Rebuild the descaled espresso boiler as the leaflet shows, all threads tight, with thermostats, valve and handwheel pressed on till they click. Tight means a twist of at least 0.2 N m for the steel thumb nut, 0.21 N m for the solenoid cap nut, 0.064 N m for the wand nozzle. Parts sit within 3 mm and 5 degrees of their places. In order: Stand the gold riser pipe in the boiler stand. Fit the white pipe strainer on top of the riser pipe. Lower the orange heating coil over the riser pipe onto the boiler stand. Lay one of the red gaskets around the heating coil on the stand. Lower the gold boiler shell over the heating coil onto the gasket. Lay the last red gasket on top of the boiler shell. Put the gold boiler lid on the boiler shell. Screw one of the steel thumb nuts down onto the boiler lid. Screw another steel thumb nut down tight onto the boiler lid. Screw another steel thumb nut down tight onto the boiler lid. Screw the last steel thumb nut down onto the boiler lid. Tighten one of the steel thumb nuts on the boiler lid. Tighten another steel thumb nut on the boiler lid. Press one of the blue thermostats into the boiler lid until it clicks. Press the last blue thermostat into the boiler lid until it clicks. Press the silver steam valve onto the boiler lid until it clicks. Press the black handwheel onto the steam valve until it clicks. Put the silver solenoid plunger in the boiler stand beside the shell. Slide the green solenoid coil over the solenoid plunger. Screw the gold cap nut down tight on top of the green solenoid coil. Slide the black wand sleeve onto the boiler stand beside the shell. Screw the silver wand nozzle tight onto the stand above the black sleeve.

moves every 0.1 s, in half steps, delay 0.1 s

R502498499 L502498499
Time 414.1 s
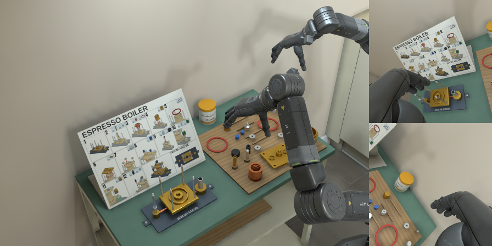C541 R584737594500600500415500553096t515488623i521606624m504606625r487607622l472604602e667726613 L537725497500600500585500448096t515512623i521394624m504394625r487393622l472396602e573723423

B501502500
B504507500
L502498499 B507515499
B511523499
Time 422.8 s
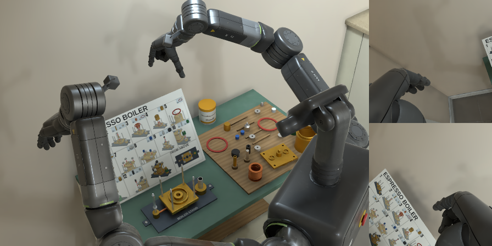C541 R477693532500600500417500556072t515488623i515605624m506544575r490539571l478539562e565682536 L426681437501600500583499444096t515512623i521394624m504394625r487393622l472396602e460691374

Rt500511501i500489501 L502506513504522498500e499502493
Rt500515501i500486501 L500510516504532498500e501504487
Rt500513500i500486500 L499512518505536499500e498512492
Rt500512500i500487500 L499516518506536497500
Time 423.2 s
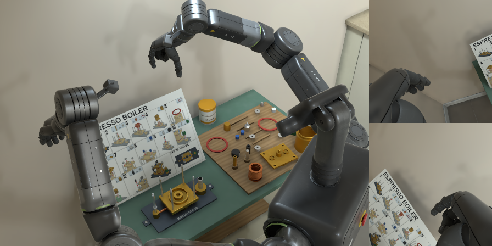C541 R477693532500600500417500556052t515501624i516591625m506544574r490540566l479539559e565682536 L426683439502600502573500431096t515512623i521394624m504394625r487393622l472396602e460691372

Rt500513500i500488500 L498518520506536497500
Rt500514500i500488500 L500520521508536498500
Rt500511500i500488500 L500522521508538498500
Rt500509500i500488500 L501526519508536498500
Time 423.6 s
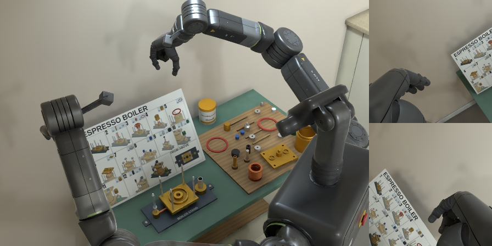C541 R477693532500600500417500556028t515517624i516575625m506544574r490540566l479539559e565682536 L425687444505600506552502415096t515512623i521394624m504394625r487393622l472396602e459696373

Rt500508500i500496500 L501528519507536499500
Rt500507500i500496500 L501532519507536499500
Rt500506498i500492498m500500499r500500499 L500536521507536499500
Rt500499500i499500500m500499500 L498542520507536499500
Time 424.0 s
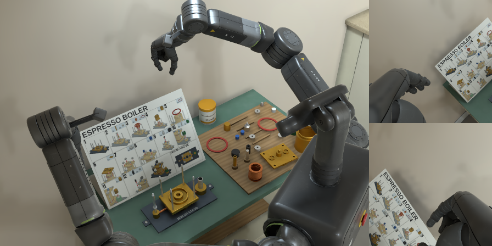C541 R477693532500600500417500556014t515526624i516567625m506544574r490540566l479539559e565682536 L425694448508599509528507404096t515512623i521394624m504394625r487393622l472396602e457701375

Rt500503499i500497499 L498550520507536499500
Rt501517495i502485495m500500498r500500498l500500499 L499556518509536500500
Rt500501501i500500501m500501500r500500501l500500501 L501564519509536500500
Rt500505499i500496499m500501500r500500499l500499500 L500576521509536500500
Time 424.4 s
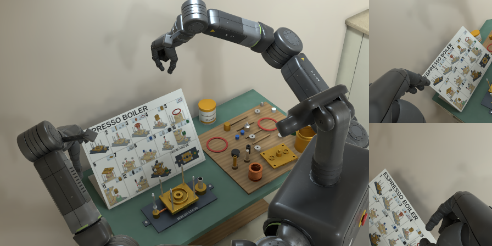C541 R477693532500600500417500556000t516536622i517556622m506543573r490540565l479539559e565682536 L424705452511599512503512401096t515512623i521394624m504394625r487393622l472396602e456708378

Rt499491503i498510503m500500502r500500501l500500501 L498588520509534500500
Ri499506501 L499602518509534500500e501554507
L499606518508532502500
L499608518510532503500
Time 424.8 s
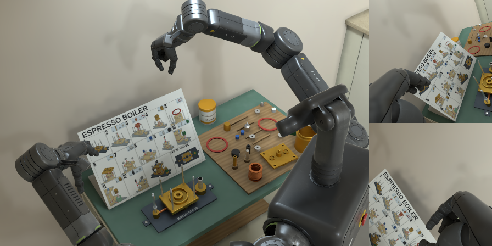C541 R477693532500600500417500556010t515529624i515564625m506544575r490540566l479539560e565682536 L423724456514598516478518404096t515512623i521394624m504394625r487393622l472396602e456719380

R503498499 L501606519510532503500
L499606518510532503500
L499606518510532503500
L500604516510532503500
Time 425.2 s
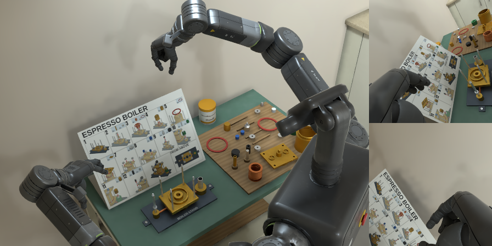C541 R477693532500600500417500556012t515528625i515565625m506544575r490540566l479539560e565682536 L423747460516597519457524413096t515512623i521394624m504394625r487393622l472396602e457729385

L500596516508530502500
L500576512507524504500
L501552510505516503500
L501524503
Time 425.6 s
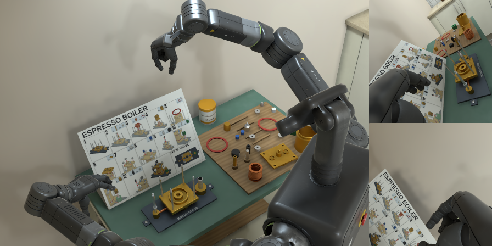C541 R477693532500600500417500556012t515528625i515565625m506544575r490540566l479539560e565682536 L422765463518596521441528425096t515512623i521394624m504394625r487393622l472396602e459734395

L503506499
hold
L503498499
hold
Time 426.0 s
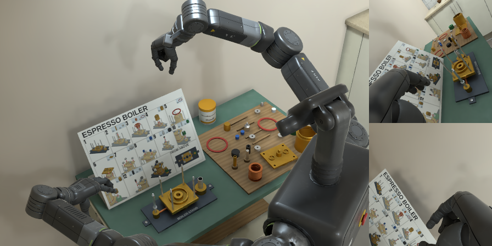C541 R477693532500600500417500556012t515528625i515565625m506544575r490540566l479539560e565682536 L422768464519596521439528426096t515512623i521394624m504394625r487393622l472396602e460733397

hold
hold
hold
R504496498 L505494499
hold
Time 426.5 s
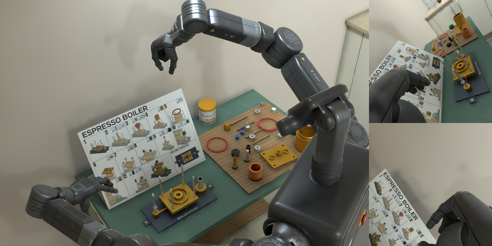C541 R477693532500600500417500556012t515528625i515565625m506544575r490540566l479539560e565682536 L422768464519596521439528426096t515512623i521394624m504394625r487393622l472396602e460733397

R504496498
hold
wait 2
R502500497497500501500
R499502493494500503500 L504496498
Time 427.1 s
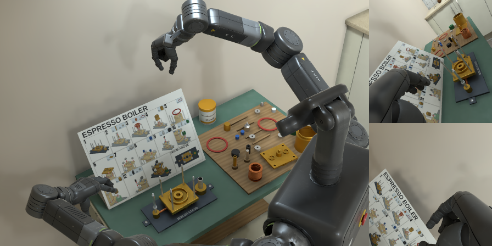C541 R477693532500600500417500556012t515528625i515565625m506544575r490540566l479539560e565682536 L422767464519596521439528426096t515512623i521394624m504394625r487393622l472396602e460734397

R495508485487502506500
R490512478480502511500e507512508
R485514471472504514500e508514509
R483514465462506518500e511516513
